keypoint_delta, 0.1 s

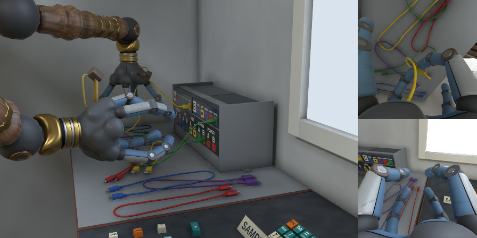R -45 199 777, 84 9 53, 32 70 -63, 54, tips 0 -37 179, 37 0 179, 0 37 179, -38 0 179. L -169 280 1247, -1 100 0, -9 0 -100, 9, tips 0 14 161, 121 0 175, 0 -15 161, -116 0 177. Base. Camera 1209, -1 23 97, 100 3 0

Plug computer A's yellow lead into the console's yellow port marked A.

R483502514491506508492499516t500500500i500500500m500501500r500500500 L497460494505501509500500492t500486489i497500501m500522483r501500500 B500500500
